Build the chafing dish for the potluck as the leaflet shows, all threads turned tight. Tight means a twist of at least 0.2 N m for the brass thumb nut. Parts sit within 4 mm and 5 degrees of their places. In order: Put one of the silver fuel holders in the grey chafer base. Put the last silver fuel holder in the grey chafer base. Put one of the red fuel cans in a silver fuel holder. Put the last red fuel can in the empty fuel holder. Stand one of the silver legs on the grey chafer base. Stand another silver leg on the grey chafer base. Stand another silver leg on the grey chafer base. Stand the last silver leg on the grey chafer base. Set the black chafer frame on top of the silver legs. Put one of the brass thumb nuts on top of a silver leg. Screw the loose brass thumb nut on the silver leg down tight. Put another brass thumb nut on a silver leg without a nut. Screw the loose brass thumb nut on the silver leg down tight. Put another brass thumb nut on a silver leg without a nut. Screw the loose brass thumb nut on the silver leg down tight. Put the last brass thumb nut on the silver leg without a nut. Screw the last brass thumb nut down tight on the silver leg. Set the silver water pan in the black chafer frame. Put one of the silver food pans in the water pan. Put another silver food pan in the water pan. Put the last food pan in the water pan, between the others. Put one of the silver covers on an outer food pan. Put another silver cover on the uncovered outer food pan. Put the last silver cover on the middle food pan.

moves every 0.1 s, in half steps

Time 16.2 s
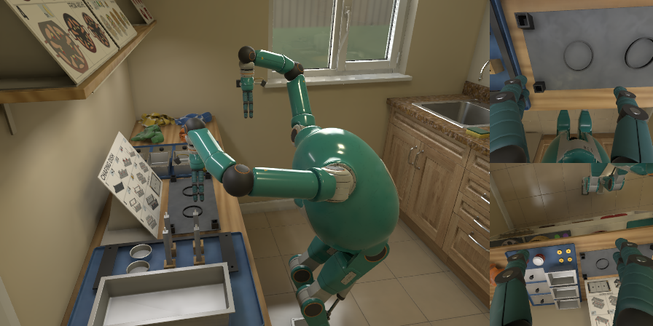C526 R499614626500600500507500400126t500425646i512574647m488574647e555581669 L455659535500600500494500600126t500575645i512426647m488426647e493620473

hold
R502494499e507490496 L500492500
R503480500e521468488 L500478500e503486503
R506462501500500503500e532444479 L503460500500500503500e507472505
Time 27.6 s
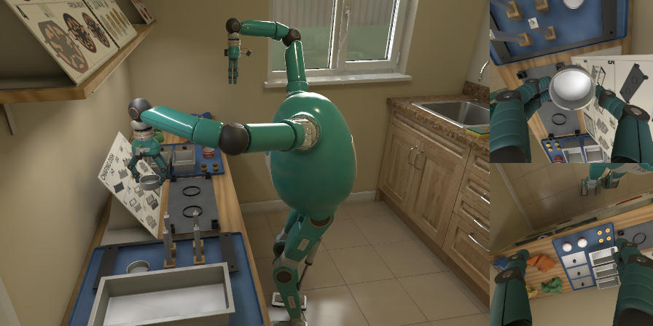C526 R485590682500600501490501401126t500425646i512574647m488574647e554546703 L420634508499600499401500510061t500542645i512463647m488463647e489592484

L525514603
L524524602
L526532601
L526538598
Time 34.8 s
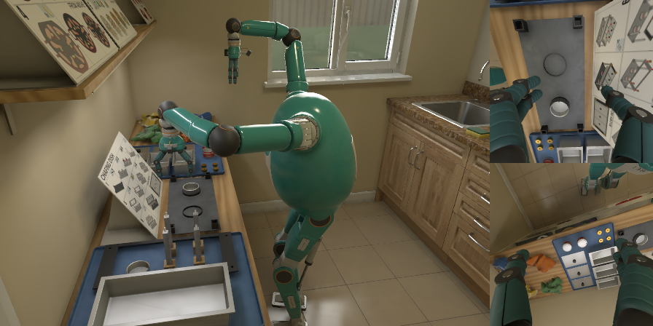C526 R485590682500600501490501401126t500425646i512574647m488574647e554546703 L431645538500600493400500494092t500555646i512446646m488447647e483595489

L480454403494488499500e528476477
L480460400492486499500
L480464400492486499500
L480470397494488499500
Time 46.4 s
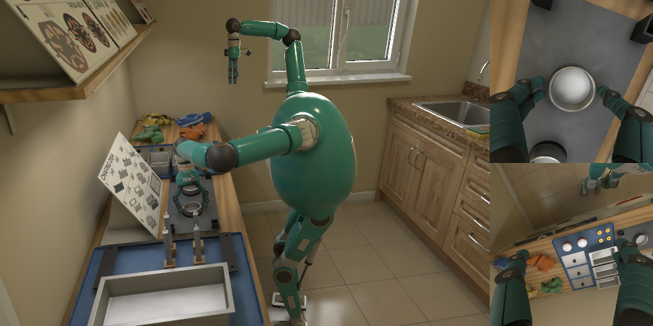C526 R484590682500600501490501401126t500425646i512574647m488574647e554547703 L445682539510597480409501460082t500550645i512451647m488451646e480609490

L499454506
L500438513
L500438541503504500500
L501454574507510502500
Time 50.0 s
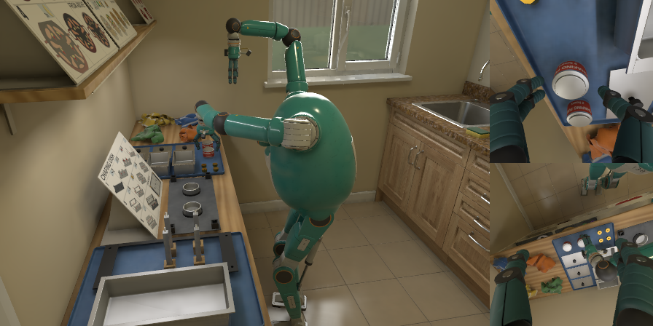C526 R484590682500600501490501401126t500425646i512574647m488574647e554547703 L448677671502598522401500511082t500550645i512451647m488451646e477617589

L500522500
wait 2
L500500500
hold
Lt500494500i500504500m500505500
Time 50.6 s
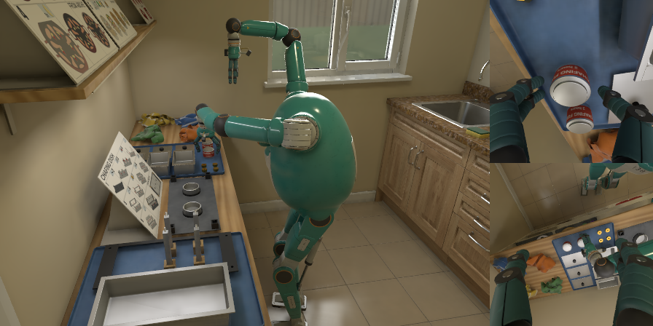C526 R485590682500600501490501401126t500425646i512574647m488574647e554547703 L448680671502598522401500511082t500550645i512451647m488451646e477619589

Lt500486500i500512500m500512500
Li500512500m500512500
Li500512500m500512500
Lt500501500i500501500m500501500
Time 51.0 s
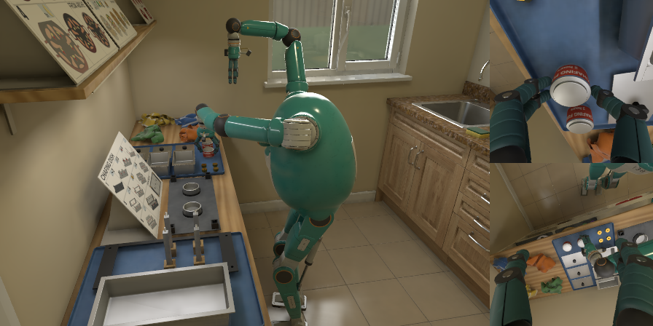C526 R485590682500600501490501401126t500425646i512574647m488574647e554547703 L448680671502598522401500511056t500537645i512464647m488464647e477619589

Lt500496500i500503500m500503500
Lt500490498i500507499m500506499
Lt500485497i500511498m500511498
hold
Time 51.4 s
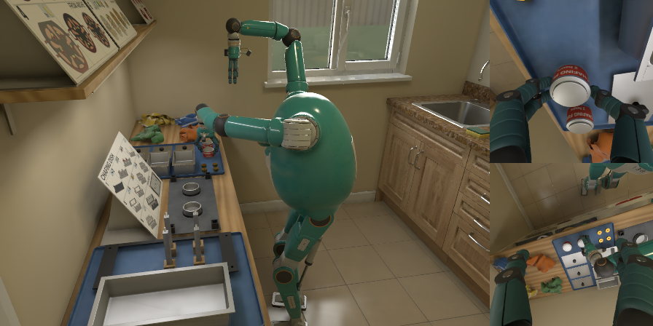C526 R484590682500600501490501401126t500425646i512574647m488574647e554547703 L448680671502598522401500511052t500534645i512465646m488466646e477619589

Lt500487497i500512498m500511498
L500496500m500511499
L500482500
L499466496m500510499
L498452478
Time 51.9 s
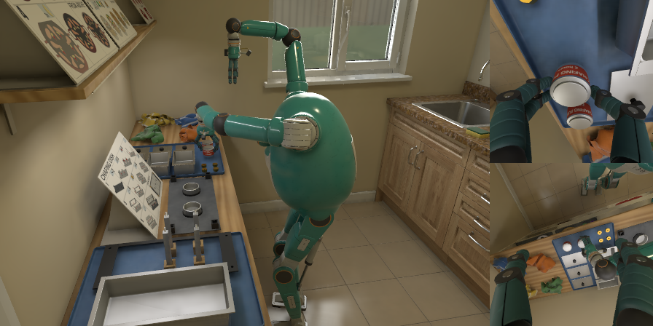C526 R485590682500600501490501401126t500425646i512574647m488574647e554547703 L448676670502598522401500511052t500534645i512465646m488466646e476617588

L499446457
L496452429
L495466409
L496474397
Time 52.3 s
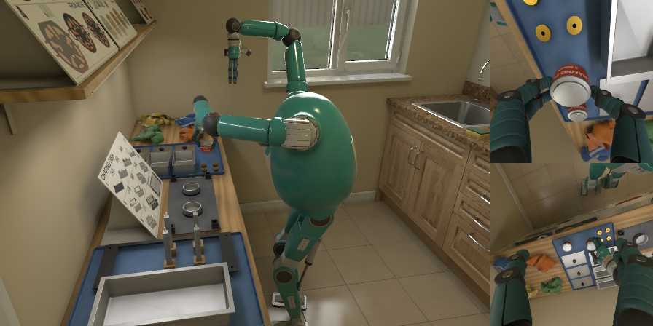C526 R484590682500600500490500401126t500425646i512574647m488574647e554547703 L448667656502598522401500511052t500534645i512465646m488466646e467612571

L498476396
L498478396
L498480396500500500500
L496482394
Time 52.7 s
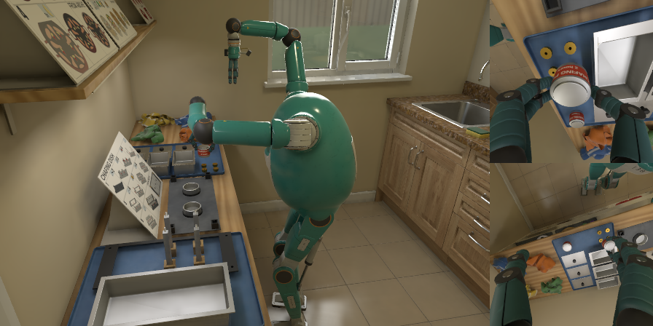C526 R484590682500600500490500401126t500425646i512574647m488574647e554547703 L447662634502597522401499511052t500534645i512465646m488466646e462610547

L496482394
L496486394
L496488394
L496492394
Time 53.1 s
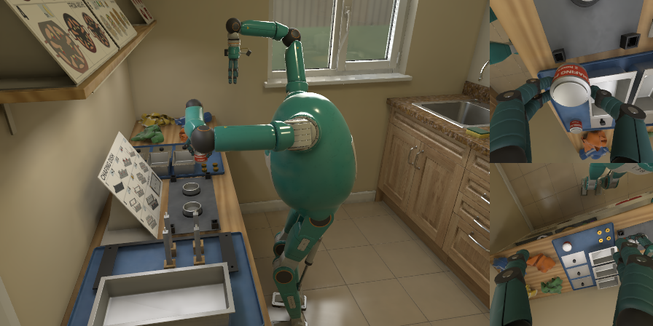C526 R484590682500600500490500401126t500425646i512574647m488574647e554547703 L447659610502597522401500511052t500534645i512465646m488466646e463609524

L496494394
L498496393
L498500393
L496502394
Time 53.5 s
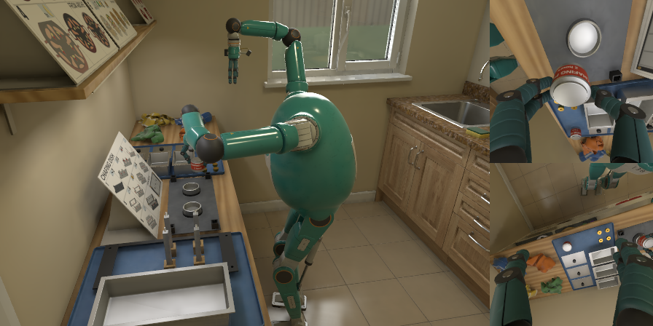C526 R484590682500600500490500401126t500425646i512574647m488574647e554547703 L446658587502597523401500511052t500534645i512465646m488466646e471608504

L496504394
L498506396
L499508395
L498510396497500500500
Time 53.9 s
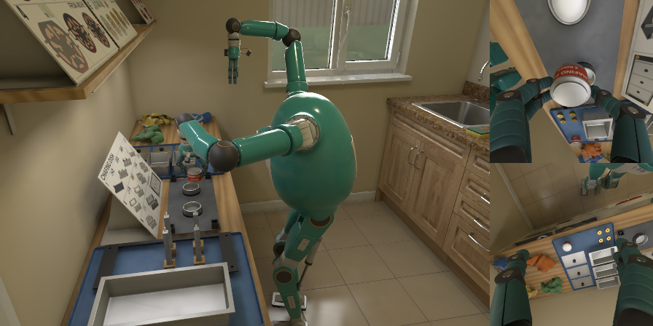C526 R484590682500600500490500401126t500425646i512574647m488574647e554547703 L446660564503597523401500511052t500534645i512465646m488466646e483607487

L497510399
L498510409
L498510419
L498520437
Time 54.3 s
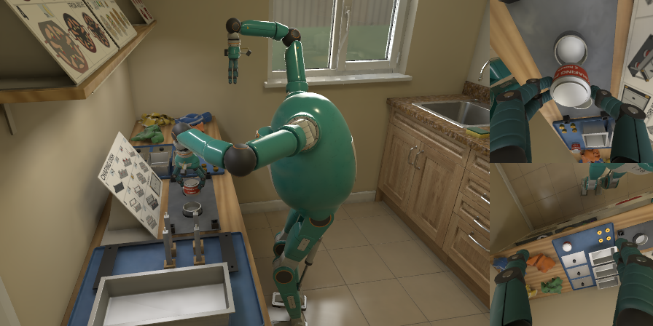C526 R485590682500600501490501401126t500425646i512574647m488574647e554547703 L445662544502597522401500510052t500534645i512465646m488466646e495605477

L499530457
L499534477
L501528492
L500516497
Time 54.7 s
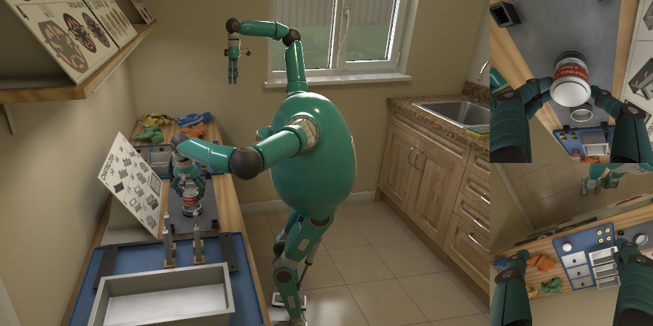C526 R484590682500600501490501401126t500425646i512574647m488574647e554547703 L445668538503597522401500510052t500534645i512465646m488466646e498606474

L500504500
hold
hold
L500502503
L501506504
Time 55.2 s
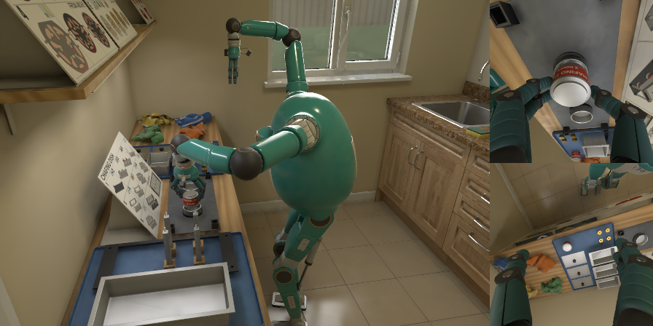C526 R484590682500600501490501401126t500425646i512574647m488574647e554547703 L445669538502597522401500510052t500534645i512465646m488466646e498607474

L501508504
L501508504499500498500
L501508504
L498508501
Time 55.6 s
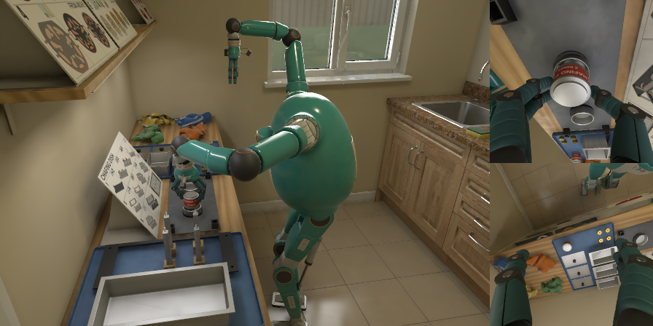C526 R484590682500600501490501401126t500425646i512574647m488574647e554547703 L445671539503598522401501510052t500534645i512465646m488466646e497608475

L500508500
L500508500
L500508500
L500508500
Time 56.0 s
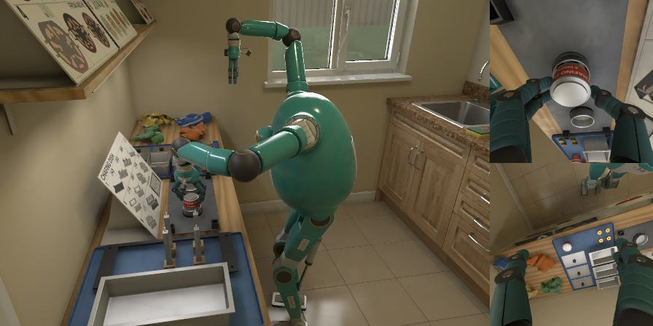C526 R484590682500600501490501401126t500425646i512574647m488574647e554547703 L445673539503598521401501510052t500534645i512465646m488466646e497609475

L500508500
L500508500
L500510500
L500510500
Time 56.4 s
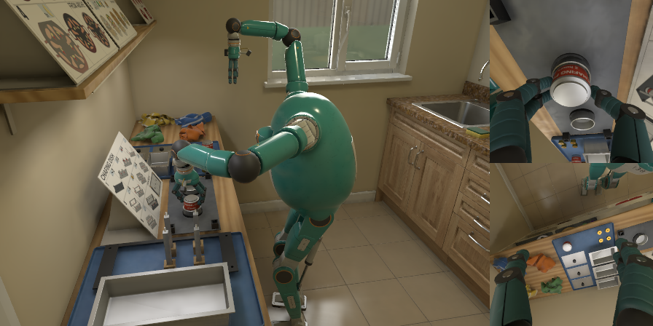C526 R484590682500600501490501401126t500425646i512574647m488574647e554547703 L445675539503598522401501510052t500534645i512465646m488466646e497610475

L500510500
L500508500
L500506500
L500504500e500494500
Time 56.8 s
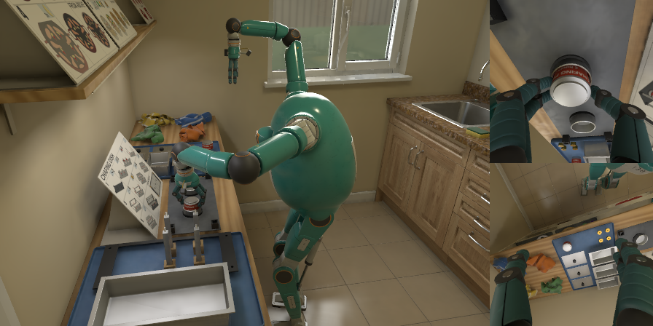C526 R484590682500600501490501401126t500425646i512574647m488574647e554547703 L445677539503598521401501510052t500534645i512465646m488466646e497610475

L500504500
L500504500
hold
hold
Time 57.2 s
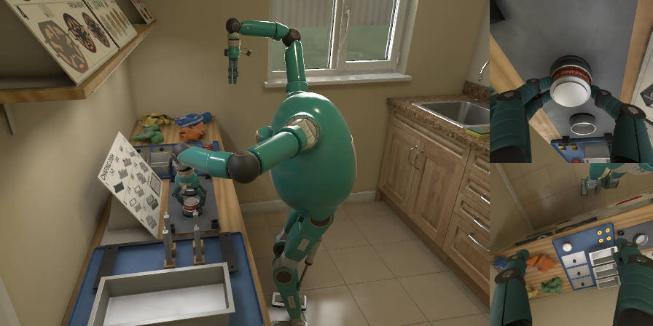C526 R484590682500600501490501401126t500425646i512574647m488574647e554547703 L445678539503598522401501510052t500534645i512465646m488466646e497610475

L500500500
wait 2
Lt500493499i500505499m500505499
Lt500501500i500501500m500501500
Lt500502500i500498500m500498500
Lt500503500i500497500m500497500
Lt500503500i500496500m500496500
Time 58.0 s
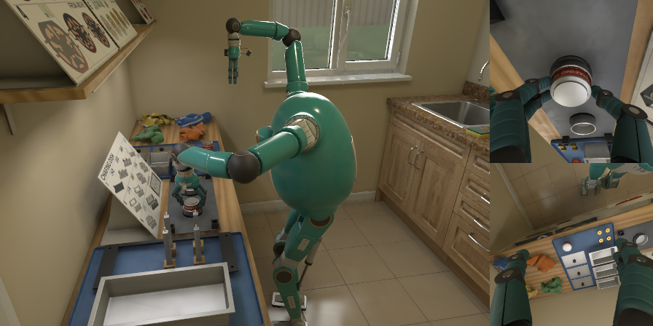C526 R485590682500600501490501401126t500425646i512574647m488574647e554547703 L445678539503598522401501510057t500537645i512463646m488464646e497610475

Lt500508500i500492500m500492500
hold
Lm500494500
hold
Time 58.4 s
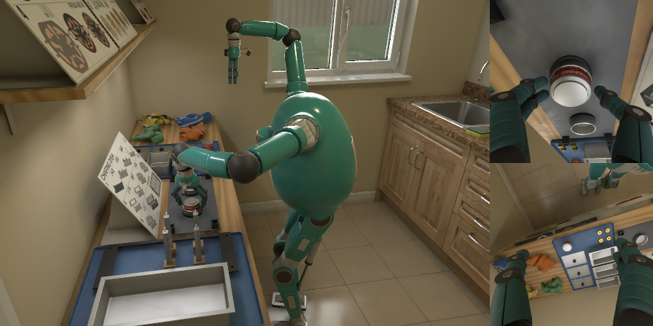C526 R484590682500600501490501401126t500425646i512574647m488574647e554547703 L445678539503598522401501510071t500544645i512456646m488457647e497610475

hold
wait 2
L500492500
L500478500
L500460500
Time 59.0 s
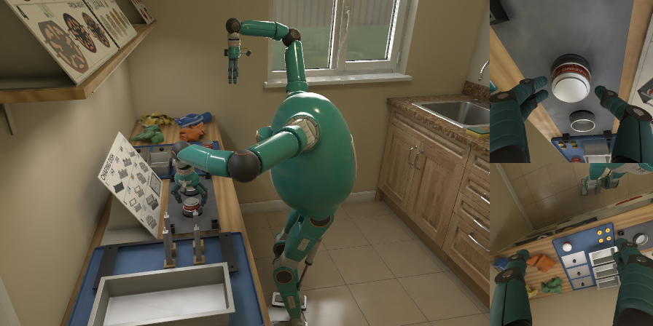C526 R484590682500600501490501401126t500425646i512574647m488574647e554547703 L445675539503598521401501510072t500545645i512456646m488456647e497609475

L500444500
L506430495497502500500
L513416487496502501500
L520412481491500502500
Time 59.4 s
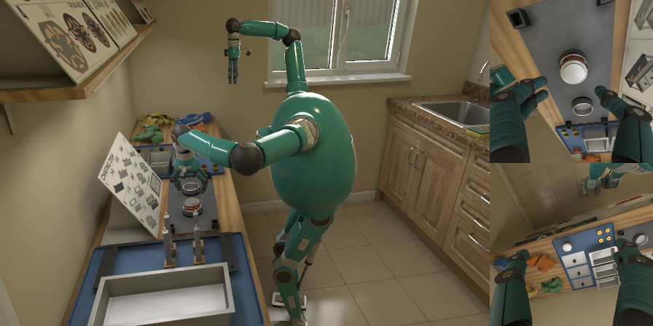C526 R484590682500600501490501401126t500425646i512574647m488574647e554547703 L447659537502598519401500511072t500545645i512456646m488456647e499603474

L525414474488500502500
L530428470487500500500
L533444468484500500500
L535460466484500500500
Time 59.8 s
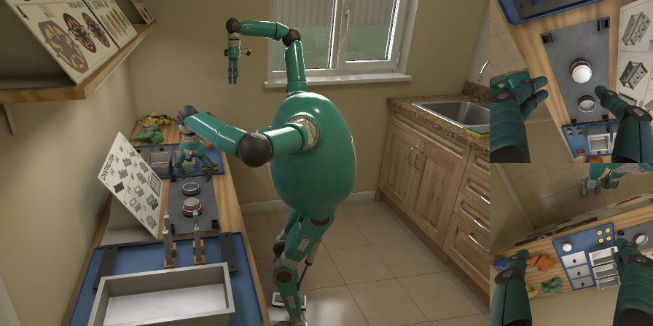C526 R484590682500600501490501401126t500425646i512574647m488574647e554547703 L453644530501600509401500511072t500545645i512456646m488456647e504596472

L533474468486500501500
L528486472488500502500
L522492477490500500500
L514498486493500501500
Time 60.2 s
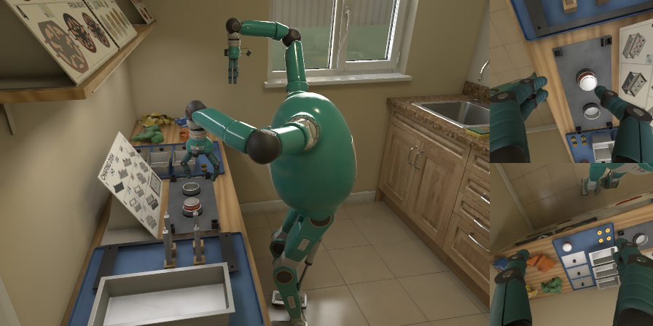C526 R485590682500600501490501401126t500425646i512574647m488574647e554547703 L459641524500600500401500511072t500545645i512456646m488456647e510592470

hold
hold
L500500500
hold
B499502502
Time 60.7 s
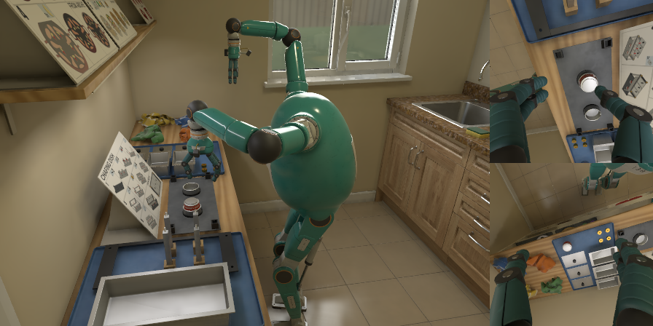C526 R484590682500600501490501401126t500425646i512574647m488574647e554547703 L460641524500600500401500511072t500545645i512456646m488456647e511592470

B498507509
B495514518
B493521527
B490527534
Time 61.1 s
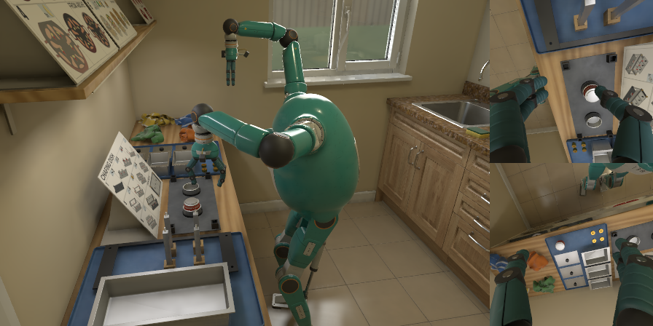C526 R481590671500600500496500400126t500425646i512574647m488574647e551547698 L466641511500600499400500505072t500545645i512456646m488456647e519592462

B489530539
B488532542
B488532541
B489530538
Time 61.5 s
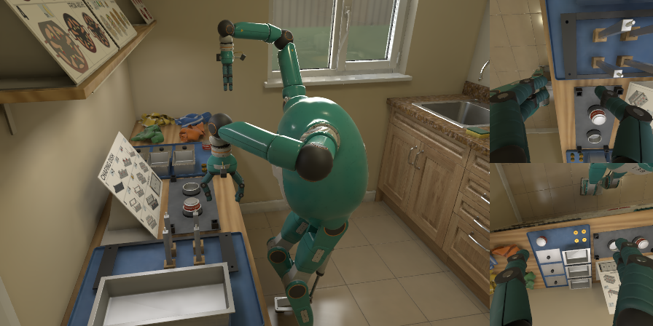C526 R477590646500600501508501400126t500425646i512574647m488574647e543547682 L482641486500600500400500492072t500545645i512456646m488456647e540592445

B491526534
B493520527
B495514518
L498498504 B497507509
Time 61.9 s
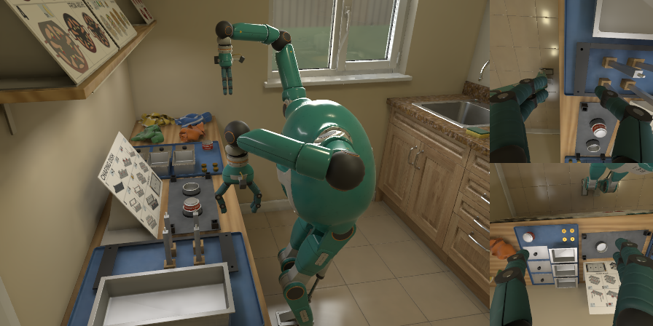C526 R476590631500600501516501401126t500425646i512574647m488574647e539547670 L493641472500600500401500485072t500545645i512456646m488456647e556592434

B500504505
B502507509
B504514517
B505522526
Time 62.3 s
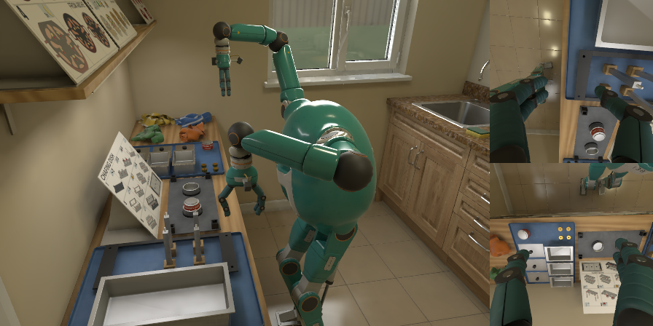C526 R474590625500600500519500402126t500425646i512574647m488574647e535547666 L496641466500600499402500481072t500545645i512456646m488456647e560592430

B506528532
B507532536
B508534538
B508533538
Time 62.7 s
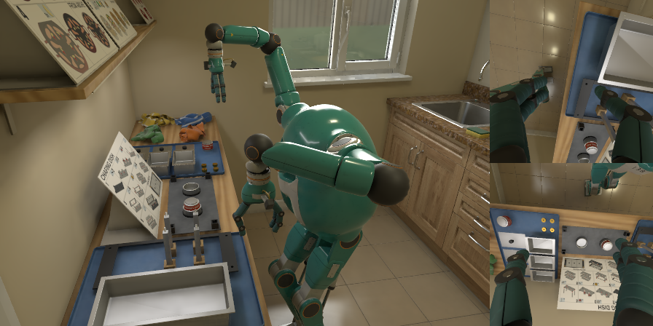C526 R468590599500600501530501405126t500425646i512574647m488574647e525547648 L508641444500600500404500471072t500545645i512456646m488456647e574592416

B507531537
B506528533
B505524528
B504518521
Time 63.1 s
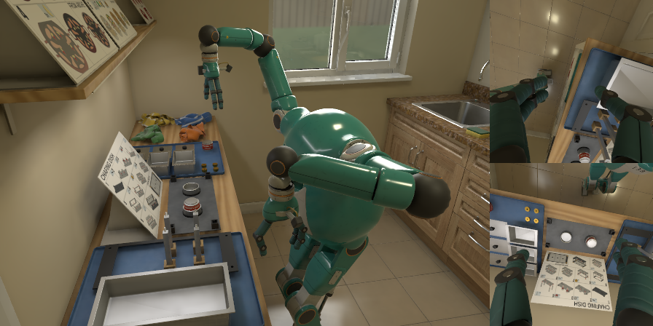C526 R465590577500600501539501408126t500425646i512574647m488574647e517547631 L520641426500600500408500462072t500545645i512456646m488456647e589592405

B503511513
hold
hold
hold
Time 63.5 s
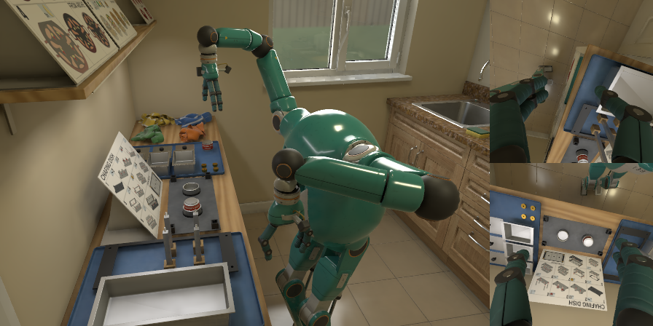C526 R465590574500600501540501408126t500425646i512574647m488574647e515547627 L521641424500600500408500460072t500545645i512456646m488456647e593592403

hold
hold
hold
hold
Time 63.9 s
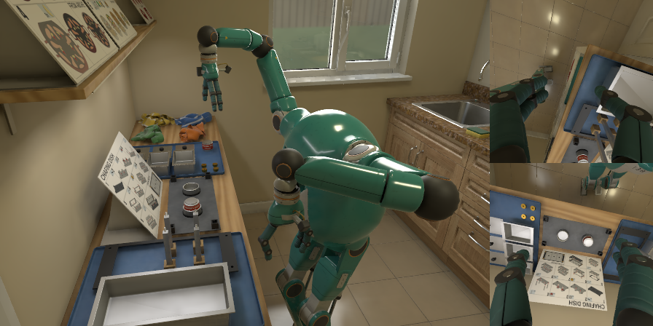C526 R465590574500600501540501408126t500425646i512574647m488574647e515547627 L521641424500600500408500460072t500545645i512456646m488456647e593592403

hold
R497512518500502500500t500505500i500495500m500495500e492514522
R494524536500504500500t500512500i500488500m500488500e489526540
R489536556500506500500e490536554
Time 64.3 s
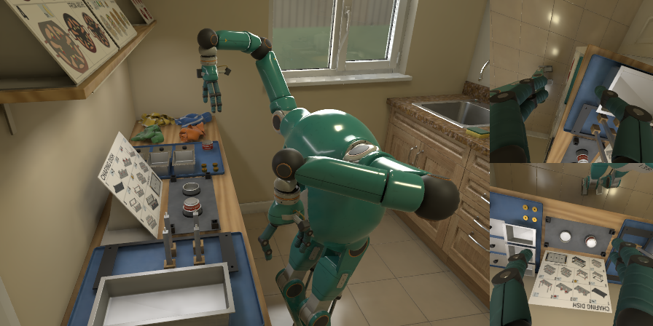C526 R464593579500600501538501408116t500433646i512566647m488566647e514549631 L521641424500600500408500460072t500545645i512456646m488456647e593592403

R487544570500510500500t500510499i500489499m500489499
R488550580500510500500t500507500i500489500m500489500
R486554584500510500500t500506500i500489500m500489500
R489546571500508500500t500505500i500495500m500495500
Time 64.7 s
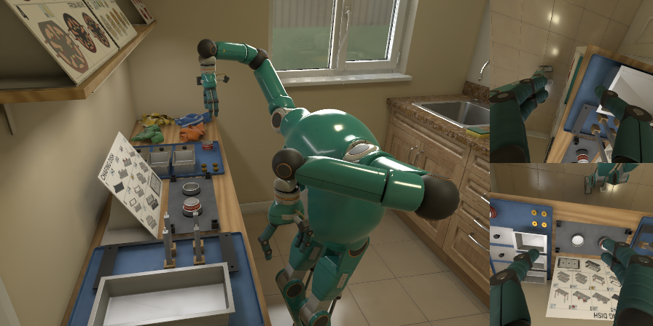C526 R461604596500600500531500405094t500442646i512553647m488553647e512563647 L521641424500600500408500460072t500545645i512456646m488456647e593592403

R490536554502508499500t500506500i500496500m500496500
R493530545502506499500t500507500i500497500m500497500e497544531
R492532548503506500500t500504501i500493500m500493500e534502516
R490542567501508502500t500501500i500498500m500498500e565472506
